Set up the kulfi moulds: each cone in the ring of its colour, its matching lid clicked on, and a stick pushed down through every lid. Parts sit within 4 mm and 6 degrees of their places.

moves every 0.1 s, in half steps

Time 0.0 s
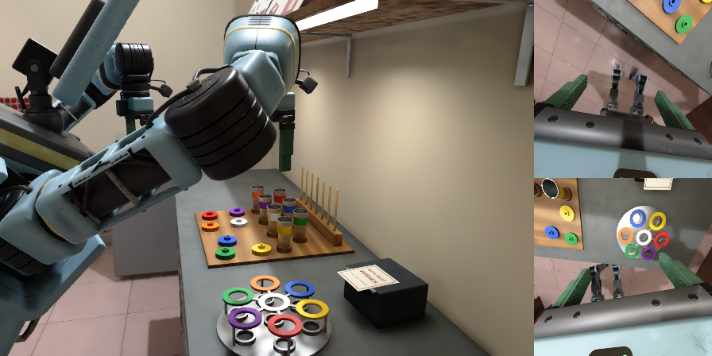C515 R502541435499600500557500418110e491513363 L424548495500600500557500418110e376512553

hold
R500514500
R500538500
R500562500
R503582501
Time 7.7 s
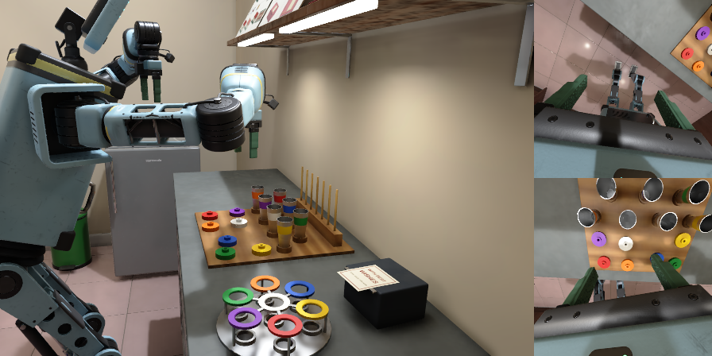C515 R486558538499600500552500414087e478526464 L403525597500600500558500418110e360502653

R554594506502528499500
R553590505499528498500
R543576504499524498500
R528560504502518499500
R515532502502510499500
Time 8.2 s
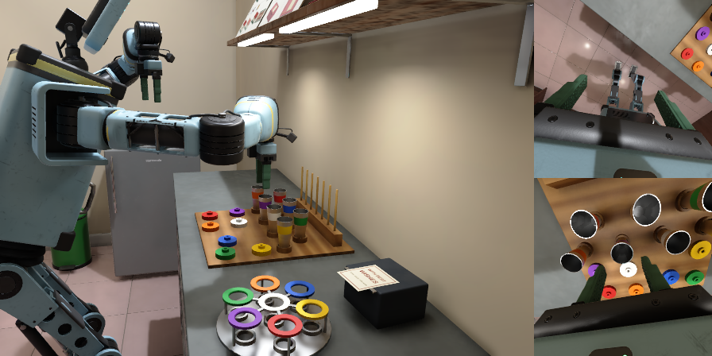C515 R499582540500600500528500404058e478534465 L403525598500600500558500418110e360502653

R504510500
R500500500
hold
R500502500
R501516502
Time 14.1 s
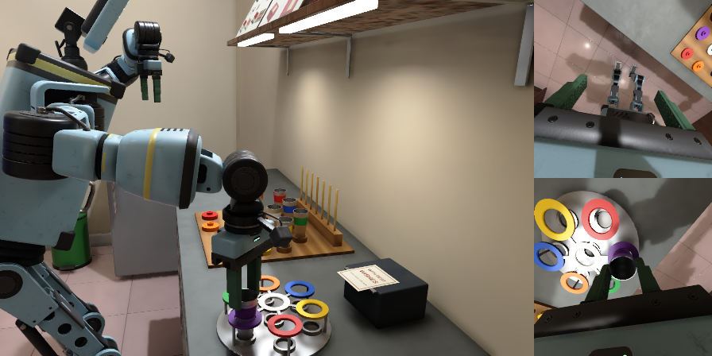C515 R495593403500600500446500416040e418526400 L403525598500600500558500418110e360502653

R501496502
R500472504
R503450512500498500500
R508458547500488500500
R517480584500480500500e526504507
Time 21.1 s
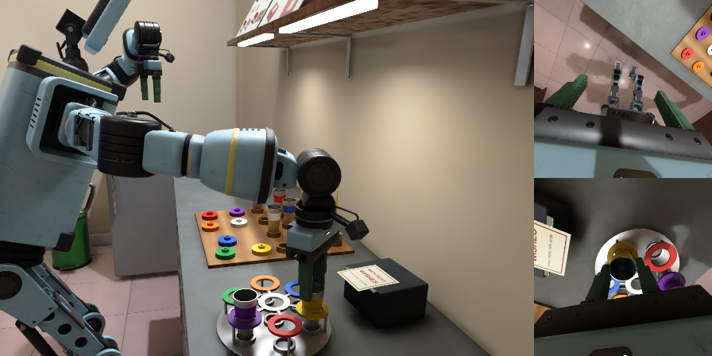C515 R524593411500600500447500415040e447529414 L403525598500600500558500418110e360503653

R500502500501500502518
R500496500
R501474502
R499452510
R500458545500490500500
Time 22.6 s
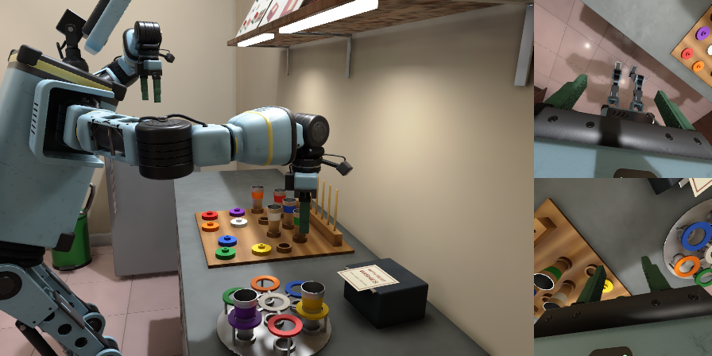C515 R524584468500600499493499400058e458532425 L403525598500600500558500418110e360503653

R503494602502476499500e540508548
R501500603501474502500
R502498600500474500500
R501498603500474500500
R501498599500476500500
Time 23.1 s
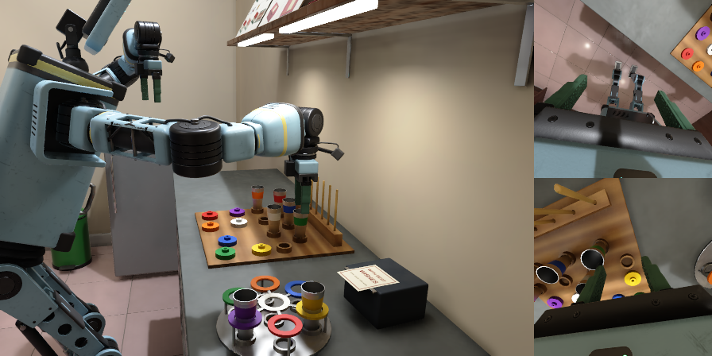C515 R524583497500600500518500402058e469534440 L403525597500600500558500418110e360503653

R500500583500480500500
R500504559500486500500
R500504533502492499500
hold
hold
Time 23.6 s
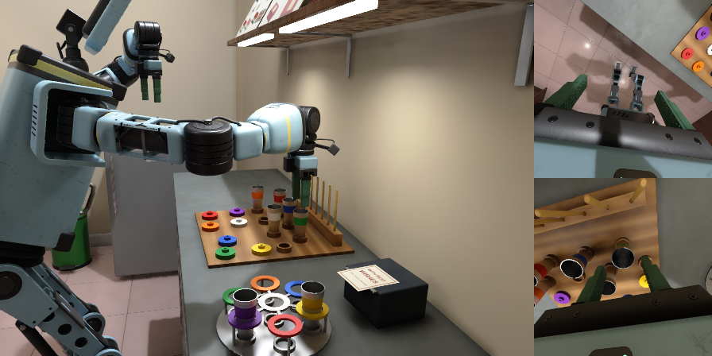C515 R524584508500600500527500404058e474535449 L403525597500600500558500418110e360503653

hold
R502518499
R502536499
R502542499
R500536500500500500460
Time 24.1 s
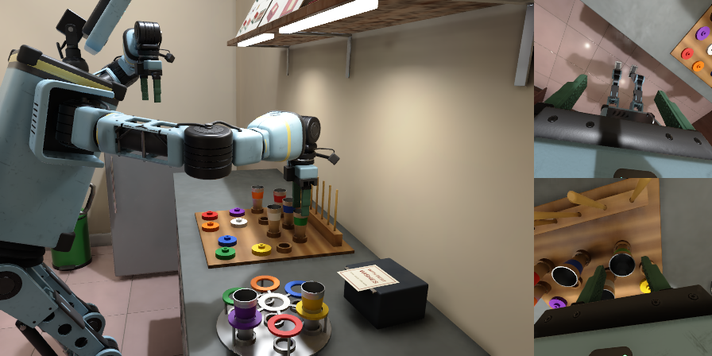C515 R525591507500600500527500404058e473537449 L403525597500600500558500418110e360503653

R500524500500500500460
R500510500500500500460
R500502500500500500460
hold
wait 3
R500476500
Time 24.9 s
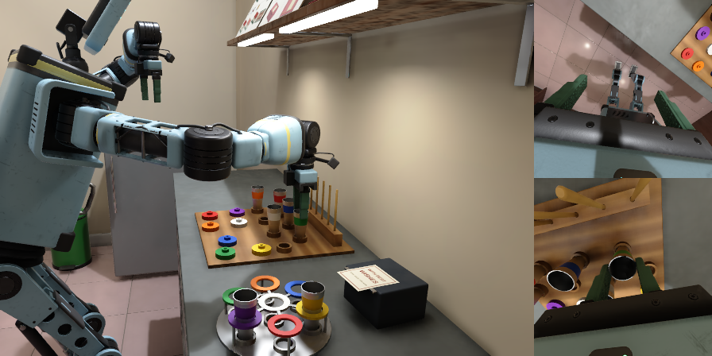C515 R525592507500600500527500404040e473538449 L403525598500600500558500418110e360503653

R497450495
R488440470500508500500
R476448439500516500500
R468464419500520500500
R463480407501524502500
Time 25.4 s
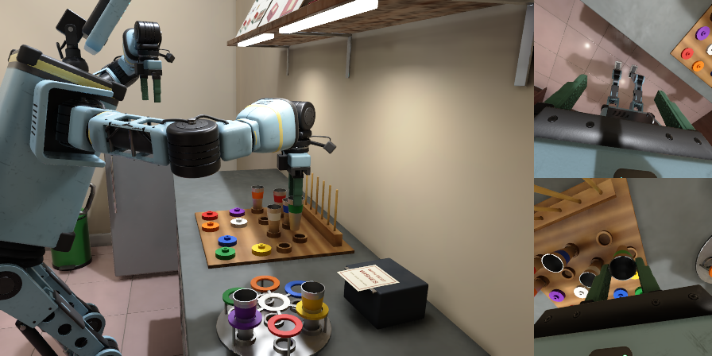C515 R519579494501600500515500401040e468534439 L403525597500600500558500418110e360503653

R461488404499526503500
R462486406500526500500
R462486406500526500500
R461486404501528502500
R462486406501526502500
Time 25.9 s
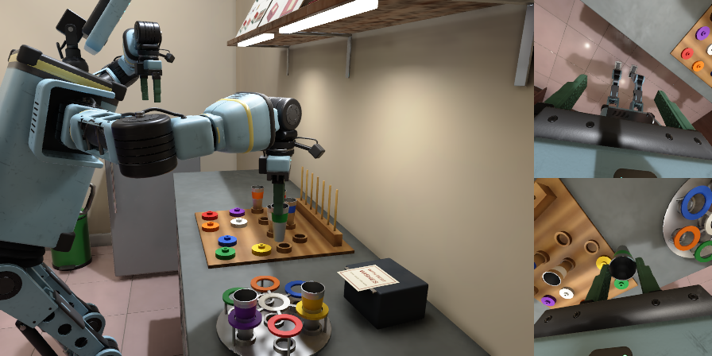C515 R509575467500600501489501401040e452529418 L403525597500600500558500418110e360503653

R462486406498526501500
R461486404498526501500e429486450
R462486406500526500500e427494456
R463486403501526502500e429490462
R463488403501526502500e430486468
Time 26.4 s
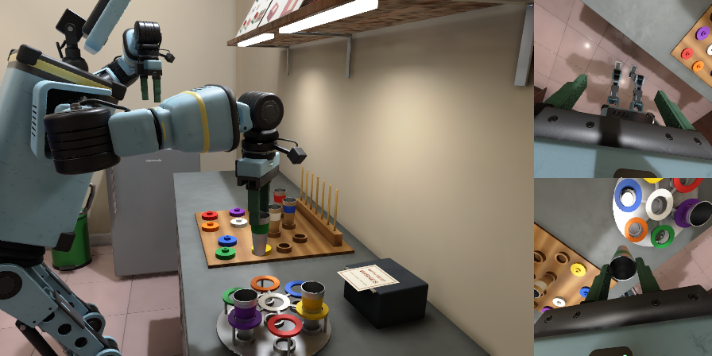C515 R498571441500600501465500406040e432525405 L403525597500600500558500418110e360502653

R462488406500526500500e431488473
R463486407498526501500e434492478
R470488422498522501500e450496484
R478492443500516500500e463496490
R488496470500508500500
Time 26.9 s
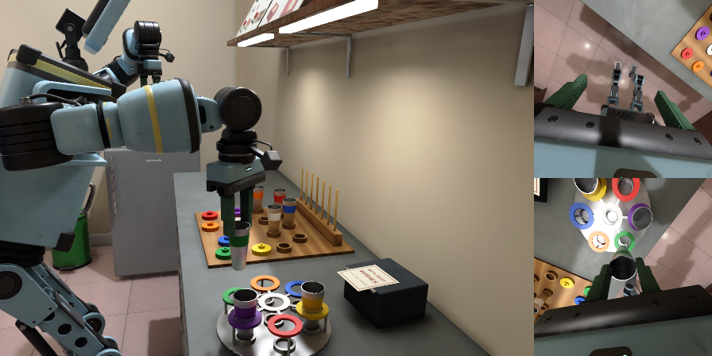C515 R490568420500600500447500415040e416523400 L403525597500600500558500418110e360502653

hold
R500498500
hold
R500504500
R500528500
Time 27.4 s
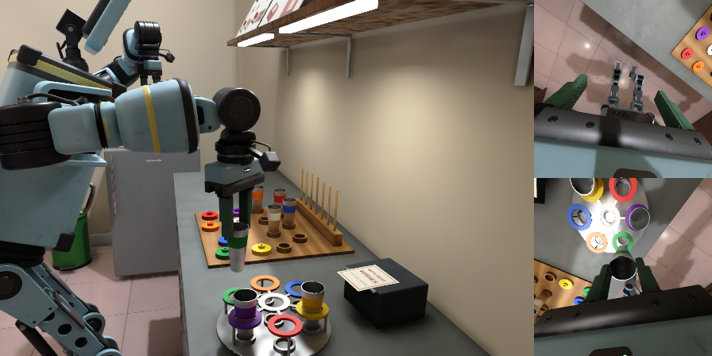C515 R490569420500600500447500415040e416523400 L403525597500600500558500418110e360503653

R502552499
R502566499
R503570501e499510498
R501570502
R501562502
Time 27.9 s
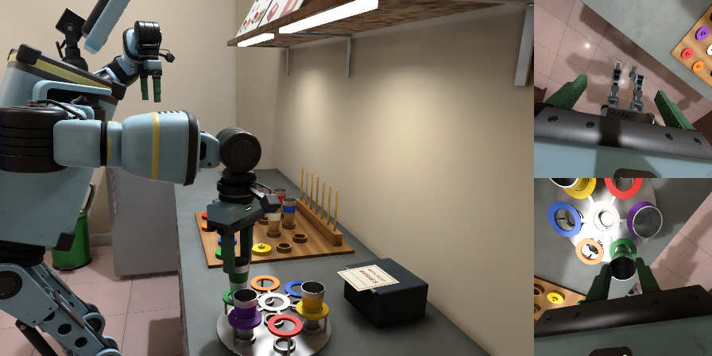C515 R490588420500600500447500415040e416524400 L403525597500600500558500418110e360502653

R500548500
R500530500
R500516500
hold
hold
hold
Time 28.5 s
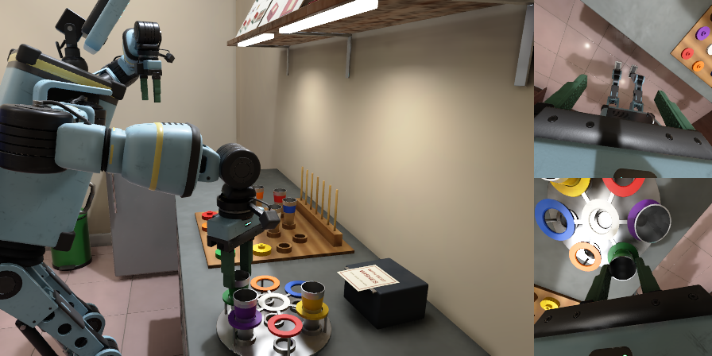C515 R490593420500600500447500415040e417524400 L403525598500600500558500418110e360502653

R500504500500500500518
R500498500
R500474500
R501452509e497502499
R507460545500490500500
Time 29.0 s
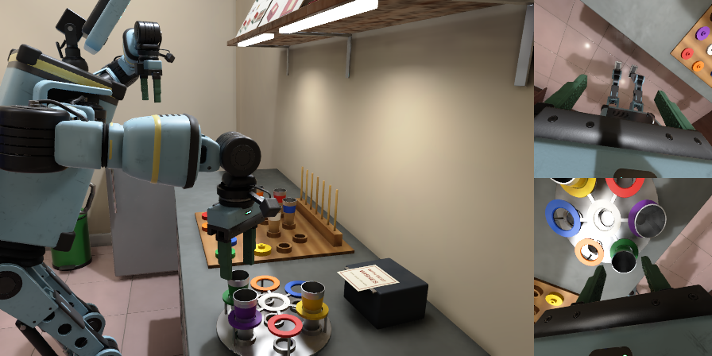C515 R490587422500600500447500415058e416524400 L403525597500600500558500418110e360502653

R513476581500480500500
R518490600500476500500
R519496601500474500500
R519496601500474500500
R516496601500474500500
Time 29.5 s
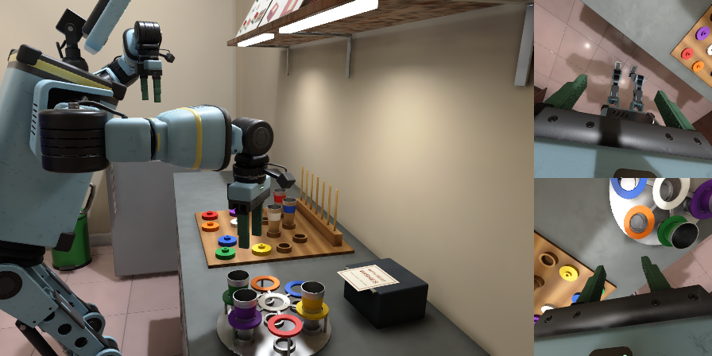C515 R495584449500600500469500405058e429525404 L403525597500600500558500418110e360502653

R517498603500474500500
R520498603500474500500
R518498600500476500500
R516498601500474500500
R517496603500474500500
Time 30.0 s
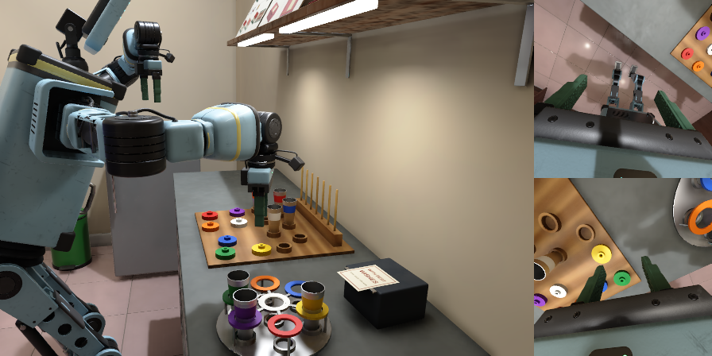C515 R500584477500600499493499400058e449529416 L403525597500600500558500418110e360502653

R519496601500474500500
R520498603500474500500
R519498601500474500500e562506572
R517496603502476499500e556502574
R517494598502476499500
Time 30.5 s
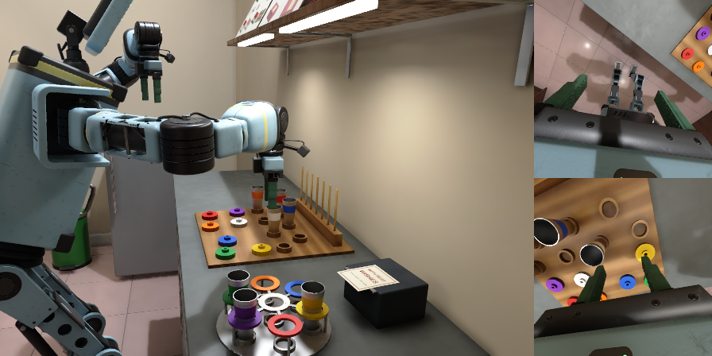C515 R505583505500600500517500401058e466532435 L403525598500600500558500418110e360503653

R513502581500480500500
R511506559500484500500
R506506532
hold
hold
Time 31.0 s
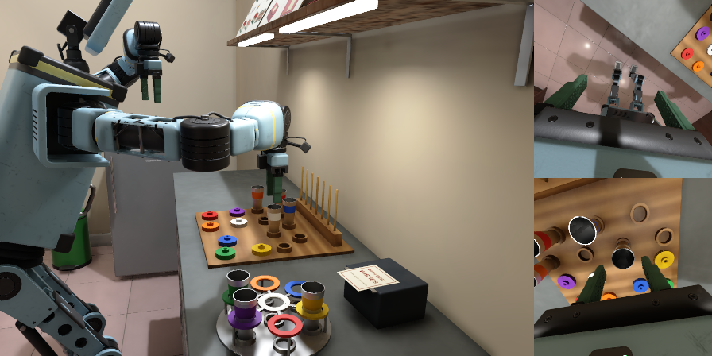C515 R507584516500600500526500404058e473533446 L403525597500600500558500418110e360503653

hold
R502516499
R502534499
R501540497
R500536500500500500460
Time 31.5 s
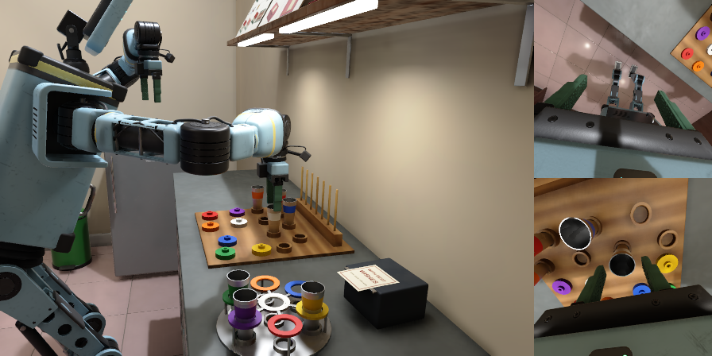C515 R507591515500600500526500404057e472535446 L403525598500600500558500418110e360503653

R500524500500500500460
R500508500500500500460
R500502500500500500490
R500502500500500500490
R500502500500500500490
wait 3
R499474498
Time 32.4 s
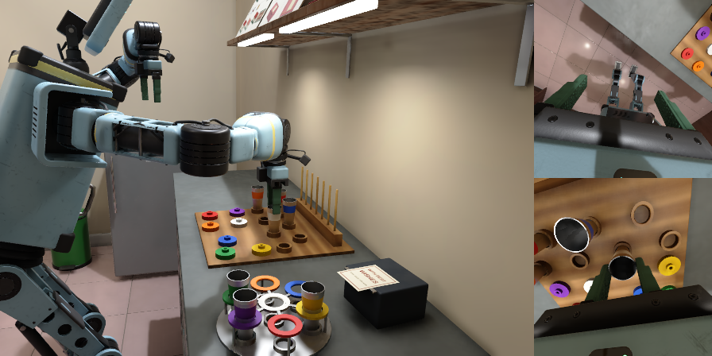C515 R507592516500600500526500404040e472536446 L403525598500600500558500418110e360503653

R500446493
R501440464500508500500
R499452427500516500500
R499466404500522500500
R499480394500524500500
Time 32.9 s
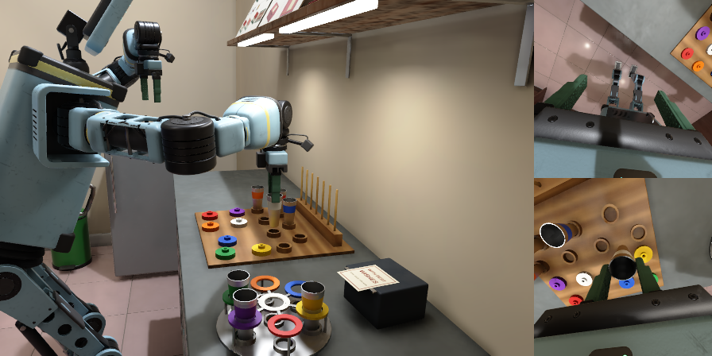C515 R507579499500600500514500401040e467532436 L403525597500600500558500418110e360503653

R500486391500526500500
R500486391501526502500
R498486392501526502500
R500486391500526500500
R501488393498526501500
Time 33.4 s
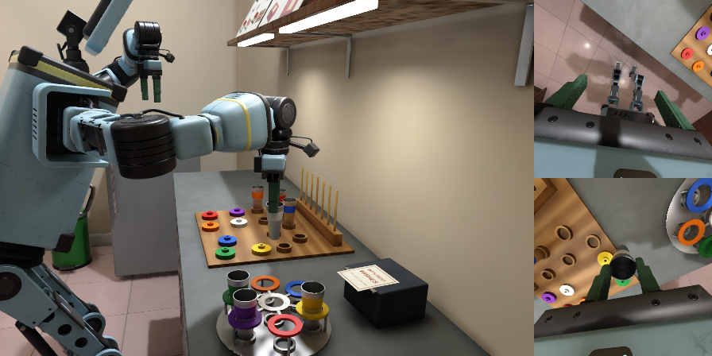C515 R507575472500600501492501400040e452529418 L403525597500600500558500418110e360503653

R500488391498526501500
R499486394500526500500
R499486394500526500500
R498486392500526500500
R500486391498526501500
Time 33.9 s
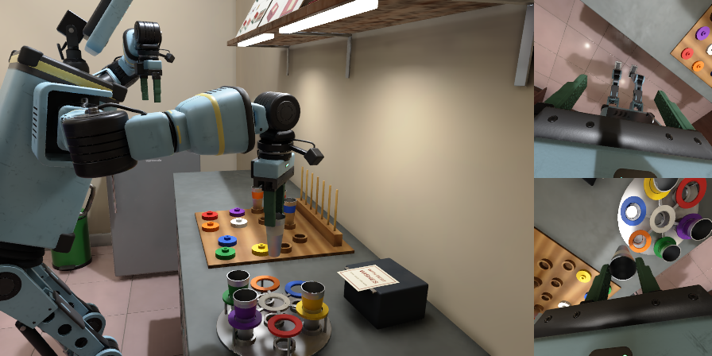C515 R507571439500600501465501406040e438527408 L403525598500600500558500418110e360503653

R501486393498526501500e468502483
R501488396499526498500
R500490410499522498500
R500492432498516501500
R501494464498508501500
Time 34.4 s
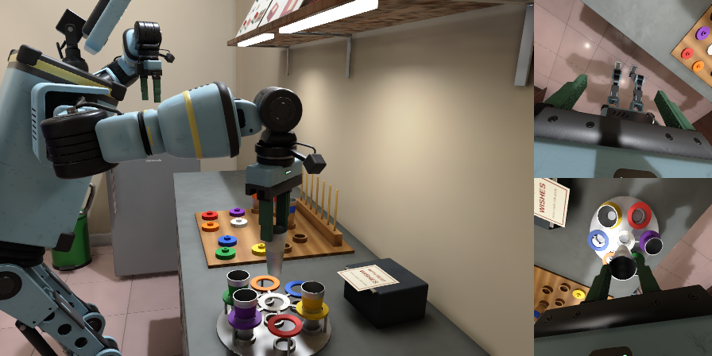C515 R507568416500600500447500415040e431526405 L403525597500600500558500418110e360503653

R501498490
hold
hold
R501526502
R501554502
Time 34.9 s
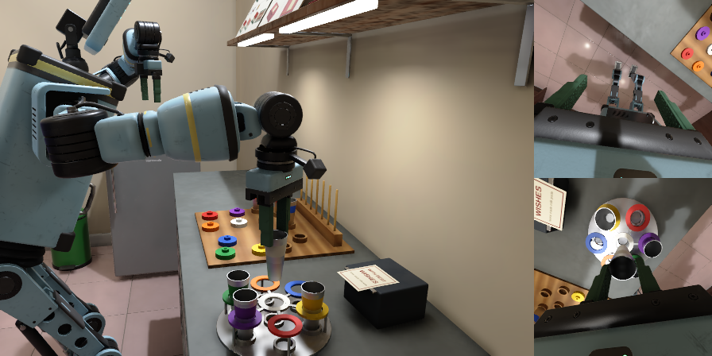C515 R507572416500600500447499415040e431526405 L403525598500600500558500418110e360503653

R498568501
R498570501e493508497
R498568501e499512498
R501560502
R501546502
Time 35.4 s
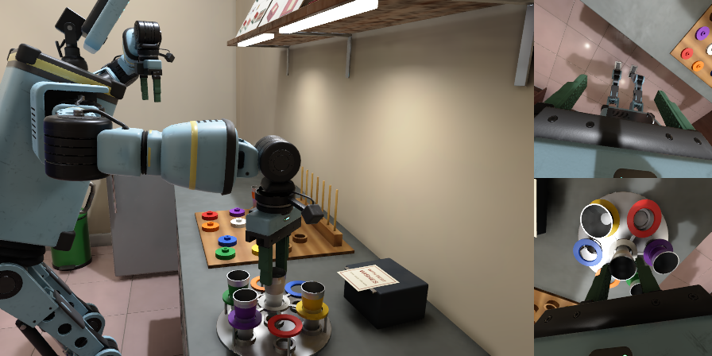C515 R507590416500600500447500415040e431528405 L403525597500600500558500418110e360502653

R500532500
R500516500
hold
hold
hold
R500500500500500500518
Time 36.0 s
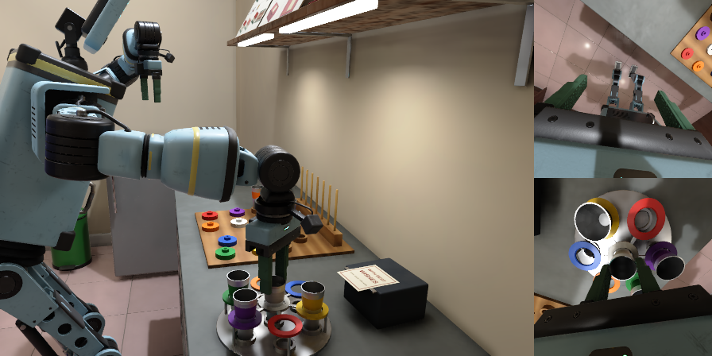C515 R507593416500600500447500415040e431528405 L403525598500600500558500418110e360502653

R500494500
R499470503
R500448514500498500500
R504458552500490500500
R509480589500482500500
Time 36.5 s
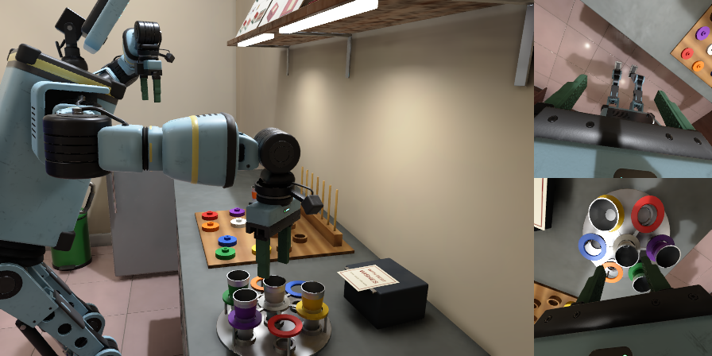C515 R507585420500600500449500414058e431527405 L403525597500600500558500418110e360502653

R513494607500478500500
R512498609500478500500
R510498610500478500500
R510496610500478500500
R511496611501476502500
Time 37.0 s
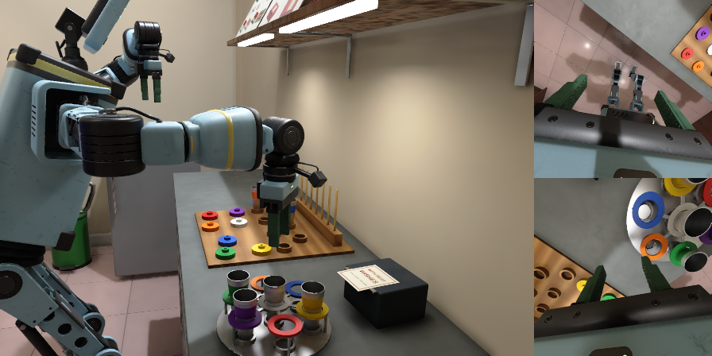C515 R510584447500600499467500406058e443528412 L403525597500600500558500418110e360502653

R512498609501476502500
R512498609502478499500
R511498607502478499500
R511498611500476500500
R512498609500478500500
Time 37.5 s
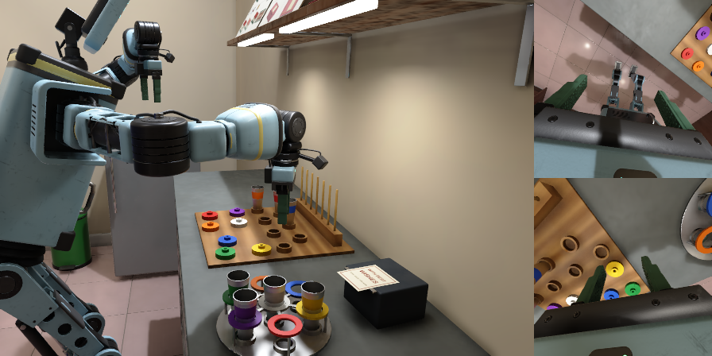C515 R513583480500600500490500400058e459530425 L403525597500600500558500418110e360502653

R511498611500478500500e556504571
R512498609500478500500
R512496609499478498500
R512494609502478499500
R510498610502476499500
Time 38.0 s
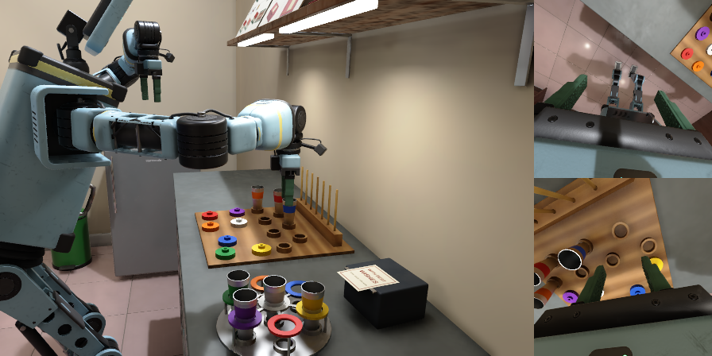C515 R516583508500600500510500400058e473531447 L403525597500600500558500418110e360503653

R509500605500478500500
R508502587500482500500
R507504567502486499500
R504504536502492499500
hold
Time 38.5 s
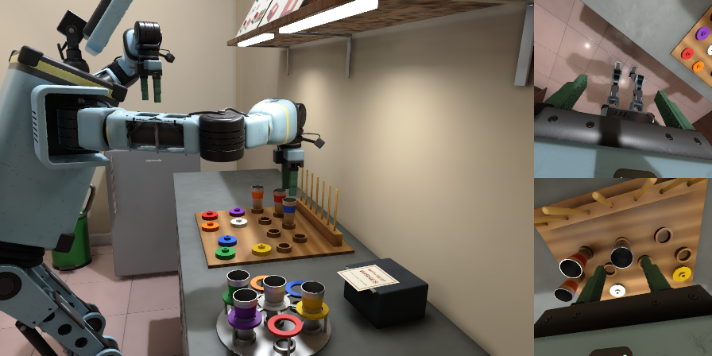C515 R518584532500600500527500404058e479532465 L403525598500600500558500418110e360503653

hold
hold
R502518499
R503534501
R502542499
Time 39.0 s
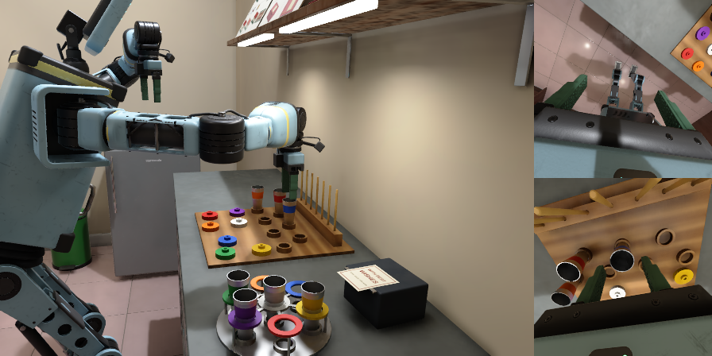C515 R518586531500600500527500404058e478534465 L403525598500600500558500418110e360503653

R500536500500500500460
R500524500500500500460
R500510500500500500460
R500502500500500500460
hold
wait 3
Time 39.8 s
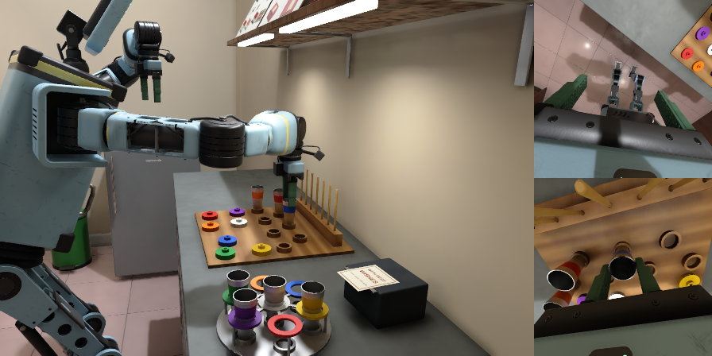C515 R518592532500600500527500404040e478536465 L403525598500600500558500418110e360503653

R500476500
R498452494500502500500
R500442469500506500500
R499450439500512500500e487474449
R502464413500520500500
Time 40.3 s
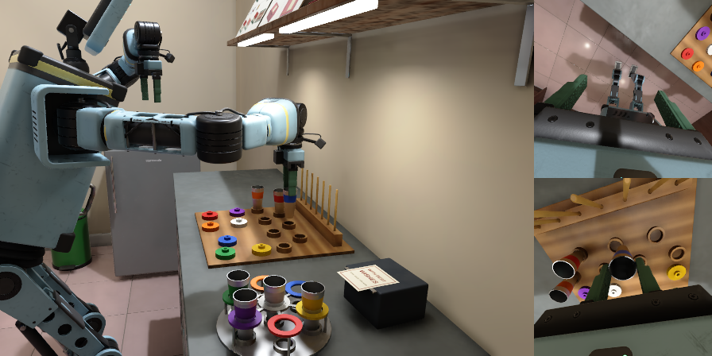C515 R518583527500600500524500403040e477531459 L403525598500600500558500418110e360503653

R502480402500524500500
R499490397498524501500
R500486398500522500500
R502486397501524502500
R501488400501524502500
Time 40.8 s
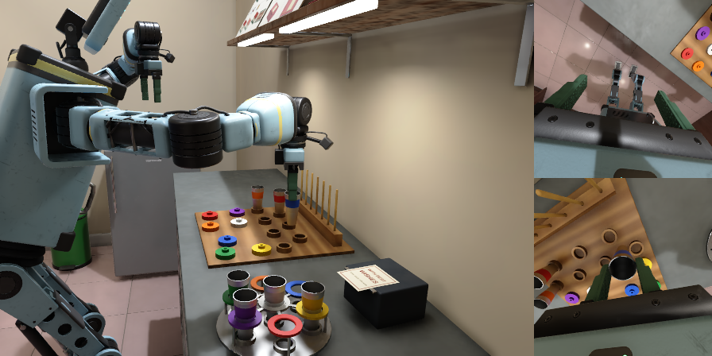C515 R518577500500600500502500400040e468530438 L403525598500600500558500418110e360502653

R501488400498524501500
R502488397498524501500
R502488397500522500500
R500488398500522500500
R501488400500524500500
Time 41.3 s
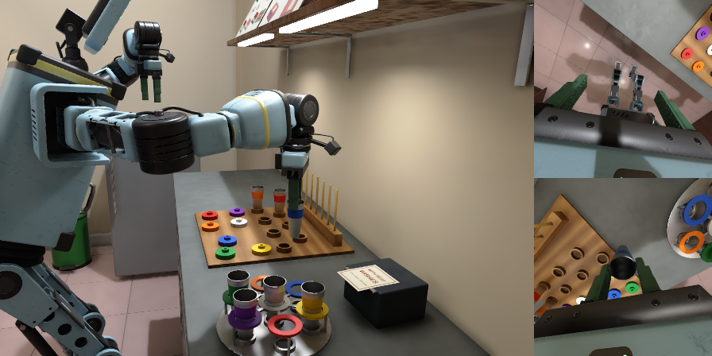C515 R519574469500600500478500402040e457529423 L403525597500600500558500418110e360502653

R501488400500524500500
R501488400500524500500
R502488397498524501500
R501488400498522501500
R502488402500522500500
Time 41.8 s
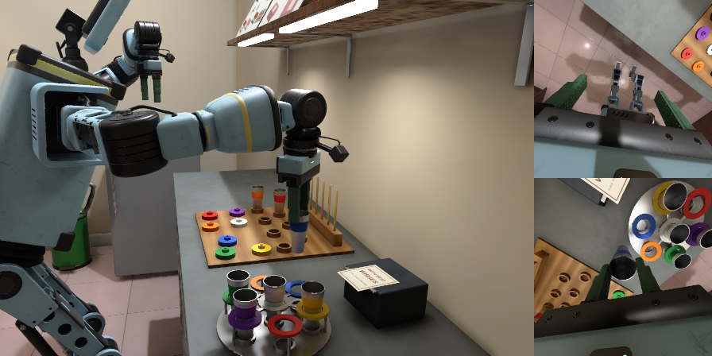C515 R519570442499600500457500410040e448528415 L403525597500600500558500418110e360502653

R501490419499520498500
R499492439499514498500
R500496467498508501500e495504496
Re503506501
R501500502
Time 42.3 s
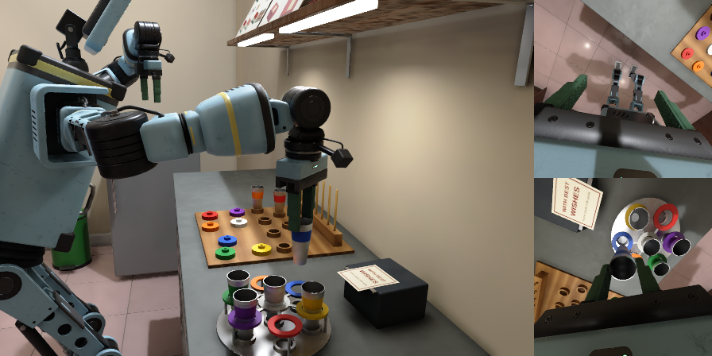C515 R519568428499600500446500416040e445528413 L403525598500600500558500418110e360503653

hold
R500504500
R501526502
R501552502
R501568502
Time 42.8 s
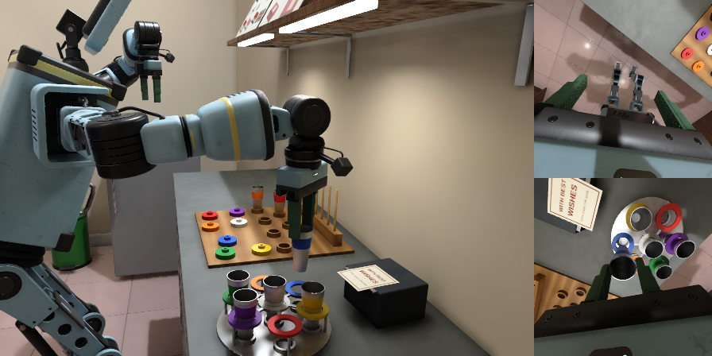C515 R519572428499600500447499415040e444528412 L403525598500600500558500418110e360503653

R500570500
R500566500
R500560500
R500546500
R500532500
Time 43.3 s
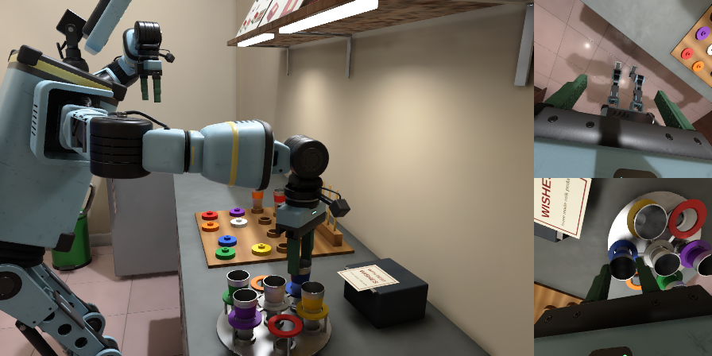C515 R519591428499600500447499416040e444529412 L403525597500600500558500418110e360503653

R501516502
hold
hold
hold
R500500500502500499518
R501494502
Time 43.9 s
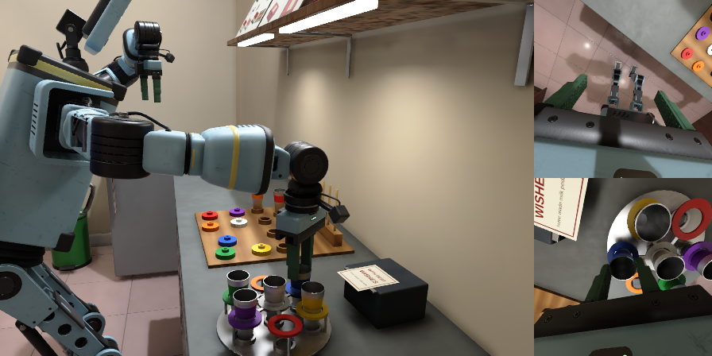C515 R519593428500600500446500416043e444529412 L403525597500600500558500418110e360503653

R500470504
R499450513500498500500
R495458548500490500500
R494480589500484500500
R494494608498480501500
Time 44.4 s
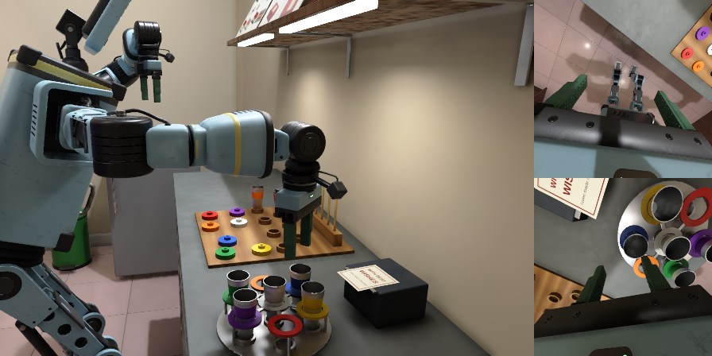C515 R519585439500600500452500412058e445528413 L403525597500600500558500418110e360503653

R494498610500480500500
R493498609500480500500
R493498609500480500500
R494498610500478500500e543504539
R494498608500480500500e543500542
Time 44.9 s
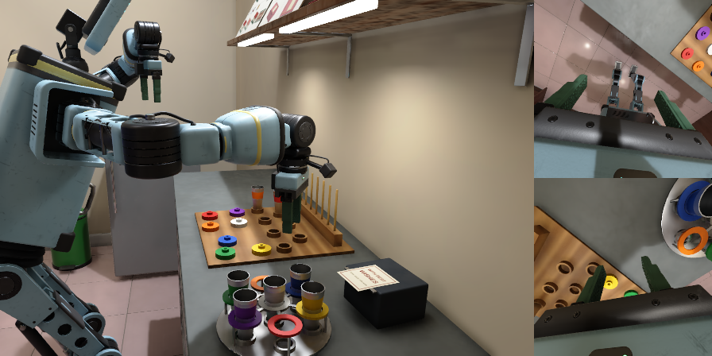C515 R517584469500600500471500404058e455530422 L403525597500600500558500418110e360502653

R494498610500480500500e545498549
R494498610501478502500
R493496609500478500500
R493498606500480500500
R493498609502480499500
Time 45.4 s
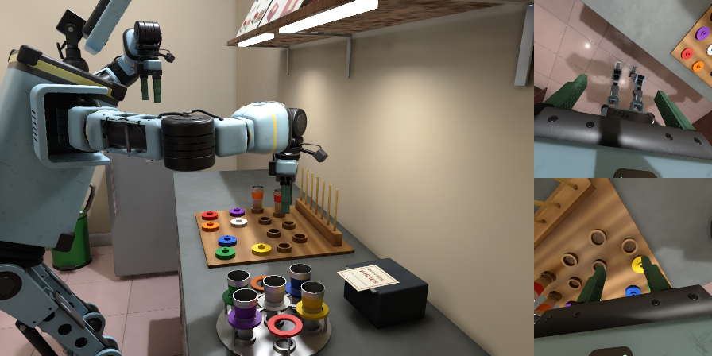C515 R515584496500600499488499401058e468531437 L403525598500600500558500418110e360503653

R494498610502480499500
R493498609500480500500e537496581
R494498610500480500500
R494498610500480500500
R493498609500480500500
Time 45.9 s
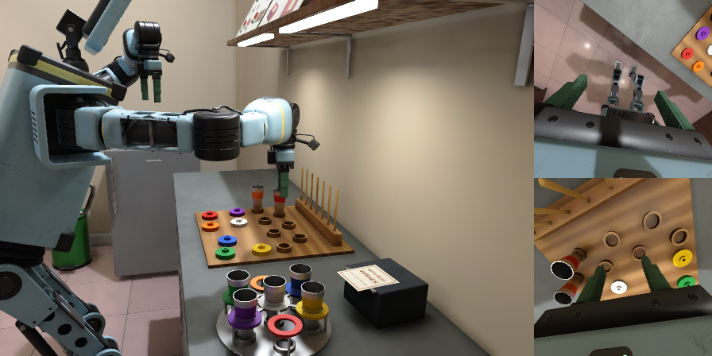C515 R513583529500600499509500400058e477531460 L403525598500600500558500418110e360503653

R493498609502480499500
R493498606502480499500
R494502589500482500500
R497506566500486500500
R499504536
